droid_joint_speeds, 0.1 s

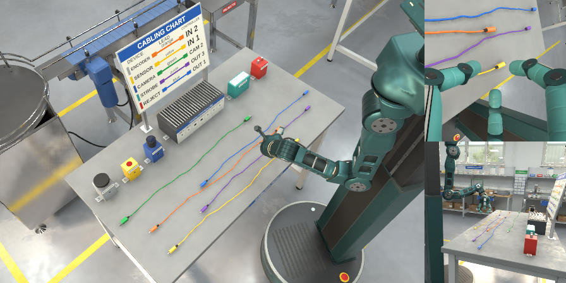R joints 28 -13 126 -30 -82 142, 213 -260 121, -50 -59 -63, -87 31 39, 42, tips 0 -30 153, 25 15 153, -25 15 153. Torso joints 751. Base. Camera 686 490 1311, -14 -56 -82, -97 25 0

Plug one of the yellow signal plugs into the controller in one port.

[0.06, 0.02, 0.01, -0.32, -0.36, 0.44, 0.71, 0.000, 0.000, 0.000, 0.000, 0.000, 0.000, 0.000, 0.000, 0.000, 0.000, 0.000, 0.000, 0.00]
